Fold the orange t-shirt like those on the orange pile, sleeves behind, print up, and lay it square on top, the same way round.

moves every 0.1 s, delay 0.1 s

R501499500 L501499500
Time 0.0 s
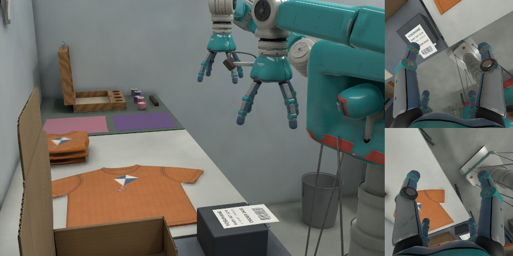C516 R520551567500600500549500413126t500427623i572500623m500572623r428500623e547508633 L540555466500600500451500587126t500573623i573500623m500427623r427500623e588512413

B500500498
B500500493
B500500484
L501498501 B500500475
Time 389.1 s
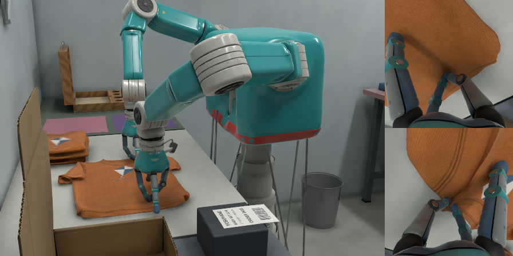C516 R453615566499600500402499481000t500496624i591500613m500508623r408500612e455505611 L474615494499600500598501520000t500498622i591500612m500493626r409500613e511525443

Ri494500504r505500504 Lt500475478i494500504r505500503
Ri496500503r506500504 Li494500504
Rr506500504 Li494500504r502500501
Ri498500501r504500502 Li494500503r505500503
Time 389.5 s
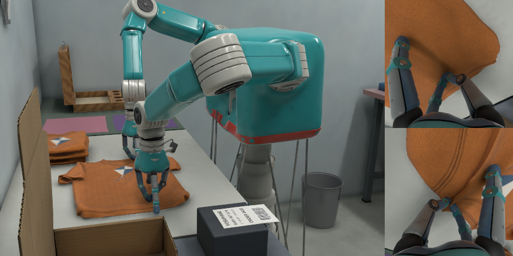C516 R453615566499600500402499481000t500496624i585500617m500508623r414500617e456505611 L475615494499600500598500520000t500498622i585500616m500493626r415500617e511525443

Ri499500500r504500502 Li494500503r506500503
Rr504500502 Li494500503
Ri497500501r505500503 Lr504500502
Ri495500503r505500502 Li497500502r504500502
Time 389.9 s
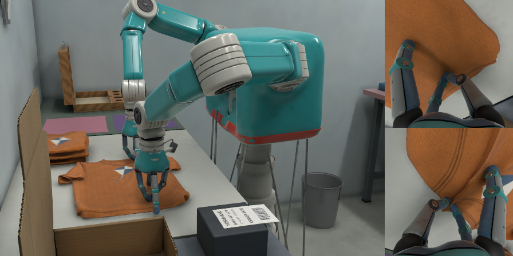C516 R453615566499600500402499481000t500496624i584500618m500508623r418500619e456505611 L475615494499600500598500520000t500498622i579500620m500493626r420500620e511525443

Ri494500503 Li497500502m500542459
Ri495500503r502500501 L501498500t500482484i501500500m500536467r499500500
Rr502500501 L501494501t500503497i510500494m500512488r490500494
Ri497500501 L500492503t500526502i515500491m500484497r486500492
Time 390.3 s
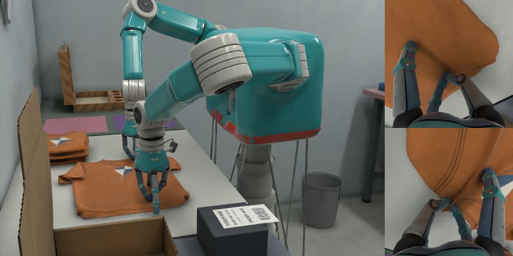C516 R453615566499600500402499481000t500496624i578500621m500508623r423500621e456505611 L475615494500600500598500520000t500498621i577500621m500493626r422500621e512525443

Ri499500500 L499493504t500529503i515500490m500477498r484500489
Ri499500500 L499495505t500522502i511500493
Ri499500500 L500497506500500499500t500514500i508500494m500484501
L500499504r497500497
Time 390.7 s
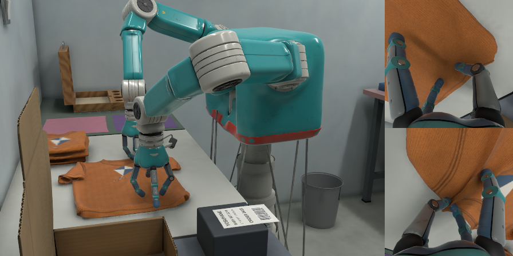C516 R453615566499600500402499481000t500496624i576500621m500508623r425500622e456505611 L474612496500600500598500520038t500525624i593500611m500474623r407500611e511524443

Li502500498r497500497
Lr497500497
hold
hold
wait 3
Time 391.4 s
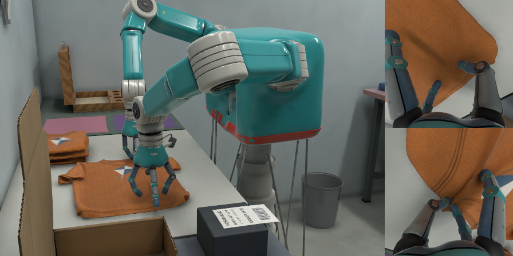C516 R453615566499600500402499481000t500496624i575500622m500508623r425500622e456505611 L474612496501600500598499520048t500531623i596500608m500469624r407500611e510524444

L501501501
L501504501
L500506500
L500506500
L501505500
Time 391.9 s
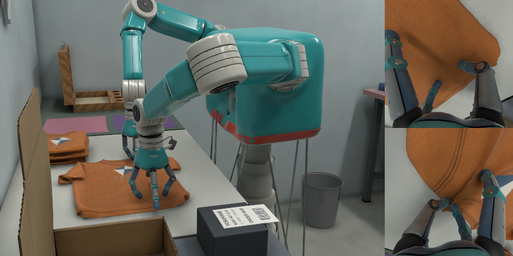C516 R453615566499600500402499481000t500496624i575500622m500508623r425500622e456505611 L474614497501600500598499520048t500531623i596500608m500469624r407500611e510525444

L501504500
L501503500
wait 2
Lt500496500m500505500r497500497
hold
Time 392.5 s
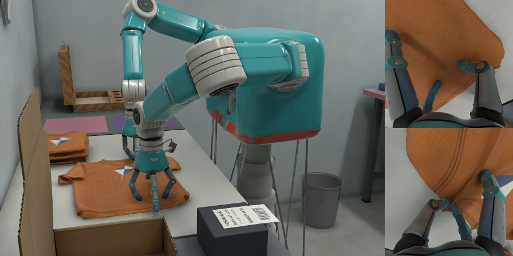C516 R453615566499600500402499481000t500496624i575500622m500508623r425500622e456505611 L474616497500600500598500520048t500531623i596500608m500469623r407500611e509526444

Lt500496500
Lt500496500m500504500
Lt500496500m500504500
hold
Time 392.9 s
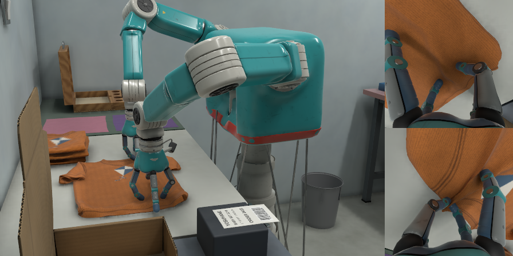C516 R453615566499600500402499481000t500496624i575500622m500508623r425500622e456505611 L474616497500600500598500520038t500525623i596500608m500474623r407500611e509526444

Lt500497501m500503501
Lt500497501m500503501
Lt500497501m500503501
Lt500496500m500504500
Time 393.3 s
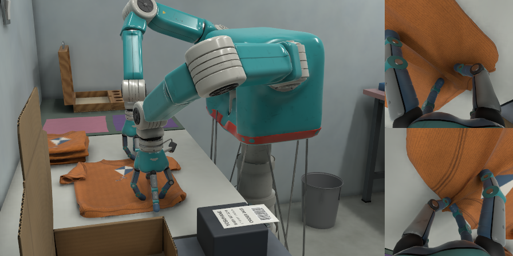C516 R453615566499600500402499481000t500496624i575500622m500508623r425500622e456505611 L474616497500600500598500520030t500521623i596500608m500478623r407500611e509526444

Lt500496500m500504500
Lt500496500m500504500
Lt500496501m500504501
Lt500497501m500504501
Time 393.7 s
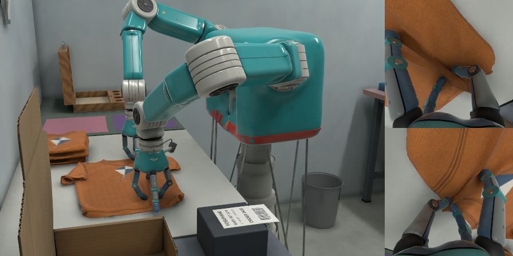C516 R453615566499600500402499481000t500496624i575500622m500508623r425500622e456505611 L474616497500600500598500520020t500516622i596500608m500483622r407500611e509526444

Lt500496501m500504501
Lt500496500m500504500
Lt500496500m500504500
Lt500496500m500504500
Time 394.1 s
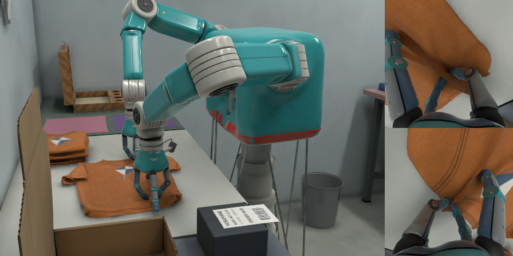C516 R453615566499600500402499481000t500496624i575500622m500508623r425500622e456505611 L474616497500600500598500519009t500510623i596500608m500488623r407500611e509526444

Lt500496501m500504501
Lt500496501m500504501
Lt500496500m500504500
Lt500492496i499500501m500511494r497500498
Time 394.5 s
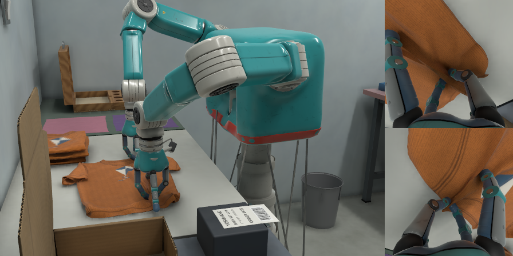C516 R453615566499600500402499481000t500496624i575500622m500508623r425500622e456505611 L474616497500600500598500520003t500507624i596500608m500491624r407500611e509526444

L501504499t500481487i496500503m500526481r499500500
Lt500473478i495500504m500537467r502500502
Lt500473477i495500504m500538465r506500505
Li495500504m500537466r507500505
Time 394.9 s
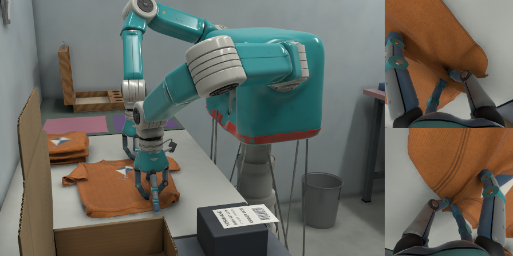C516 R453615566499600500402499481000t500496624i575500622m500508623r425500622e456505611 L474616497500600500598500520000t500505623i593500611m500492623r407500612e509526444

Li495500504r506500504
Li494500504r504500503
Li494500504r505500503
Li494500504r505500503
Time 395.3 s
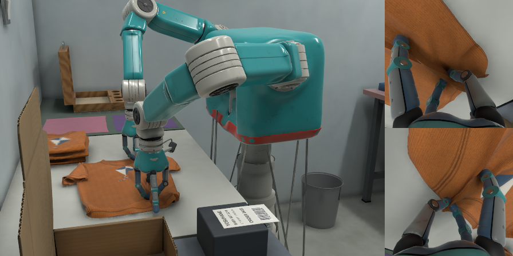C516 R453615566499600500402499481000t500496624i575500622m500508623r425500622e456505611 L474616497500600500598500520000t500505623i587500616m500492623r414500616e509526444

Li494500503r503500502
Li494500503r503500502
Li494500503
Li495500502r501500500
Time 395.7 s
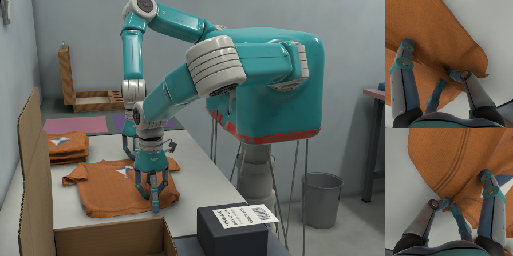C516 R453615566499600500402499481000t500496624i575500622m500508623r425500622e455505611 L474616497500600500598500520000t500505623i580500619m500492623r418500619e509526444

Li496500502
hold
Lr502500501
Lr504500502
hold
